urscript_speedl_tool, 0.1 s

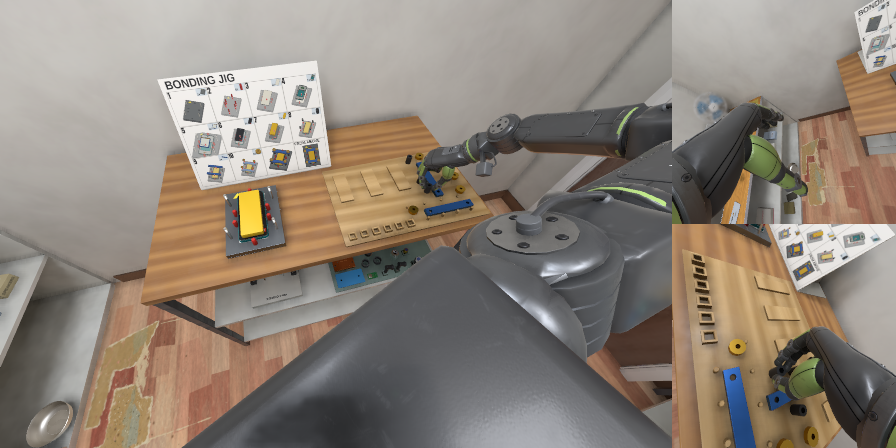R 270 525 487, 0 100 0, -88 1 47, 10, tips 16 32 124, 23 59 125, 6 57 125, -10 40 61, -21 40 55. L -523 102 15, 0 100 0, 60 0 -80, 96, tips 15 12 123, 21 -106 124, 4 -106 125, -13 -107 122, -28 -104 102. Base. Head -37 56. Camera 581, 0 83 56, 100 0 0

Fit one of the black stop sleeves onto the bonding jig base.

speedl(in_tool([0.120, 0.172, -0.060, 0.00, 0.00, 0.12]), a=5) # right
rq_move(255) # right
set_thumb([0.000, 0.000, 0.000]) # right
set_index([0.000, 0.000, 0.000]) # right
set_middle([0.000, 0.000, 0.000]) # right
set_ring([0.000, 0.000, 0.000]) # right
set_little([-0.003, 0.002, -0.013]) # right
speedl(in_tool([0.000, 0.000, 0.000, 0.00, 0.00, 0.00]), a=5) # left
rq_move(0) # left
set_thumb([0.000, 0.000, 0.000]) # left
set_index([0.000, 0.000, 0.000]) # left
set_middle([0.000, 0.000, 0.000]) # left
set_ring([0.000, 0.000, 0.000]) # left
set_little([0.000, 0.000, 0.000]) # left
set_base([0.000, 0.000, 0.00])
set_head([0.00, 0.00])
